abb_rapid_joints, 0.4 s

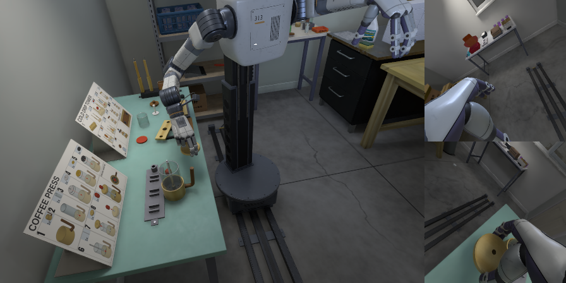R joints -48 18 44 129 55 -60 -22, 248 -442 127, 2 0 -100, 100 0 2, 74, tips 15 2 125, 24 91 125, 6 91 125, -10 41 58, -21 41 53. L joints 105 12 -74 80 66 -97 63, 610 -13 544, 0 0 -100, -100 0 0, 96, tips 15 12 123, 21 -106 124, 4 -106 125, -13 -107 122, -28 -104 102. Torso joints 778. Base. Camera 1015 -647 776, -72 29 -63, 43 90 -8
T_ROB_R: MoveAbsJ [-48.0,17.5,43.9,129.3,54.8,-59.6,-21.8], vmax, fine, tool0;
T_ROB_R: g_MoveTo 74.2;
T_ROB_R: Set_thumb [15.1,1.8,124.8];
T_ROB_R: Set_index [23.9,90.8,125.5];
T_ROB_R: Set_middle [6.2,91.2,125.3];
T_ROB_R: Set_ring [-9.5,40.7,57.7];
T_ROB_R: Set_little [-21.5,40.5,52.8];
T_ROB_L: MoveAbsJ [104.6,12.2,-73.6,79.6,66.3,-96.6,62.9], vmax, fine, tool0;
T_ROB_L: g_MoveTo 96.0;
T_ROB_L: Set_thumb [15.1,12.0,123.1];
T_ROB_L: Set_index [21.1,-105.7,124.2];
T_ROB_L: Set_middle [4.0,-106.2,125.3];
T_ROB_L: Set_ring [-12.5,-106.9,121.6];
T_ROB_L: Set_little [-28.1,-104.4,102.2];
Set_torso [778.3];
Set_base [0.0,0.0,0.0];

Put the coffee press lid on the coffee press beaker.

T_ROB_R: MoveAbsJ [-44.3,30.1,54.1,128.8,63.6,-70.3,-14.2], vmax, fine, tool0;
T_ROB_R: g_MoveTo 59.3;
T_ROB_R: Set_thumb [15.9,23.3,124.6];
T_ROB_R: Set_index [23.0,80.5,125.6];
T_ROB_R: Set_middle [6.3,82.7,124.6];
T_ROB_R: Set_ring [-10.5,41.6,56.9];
T_ROB_R: Set_little [-21.4,41.5,50.9];
T_ROB_L: MoveAbsJ [104.6,12.1,-73.6,79.5,66.3,-96.6,62.9], vmax, fine, tool0;
Set_base [-0.2,0.1,0.0];
